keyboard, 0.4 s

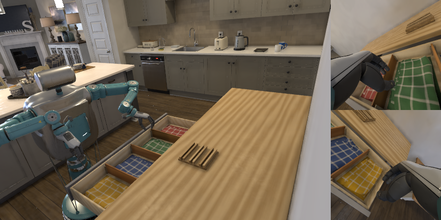R -520 614 864, -13 99 8, 81 15 -57, 35, tips 15 22 124, 21 72 125, 4 72 125. L -198 726 1272, 24 96 -16, -97 24 -5, 31, tips 15 -24 124, 21 -70 125, 4 -70 125. Base. Camera 1616, -5 43 90, 99 11 0

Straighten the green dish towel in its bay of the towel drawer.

L> a2 f13 w6 i1 q14 j7
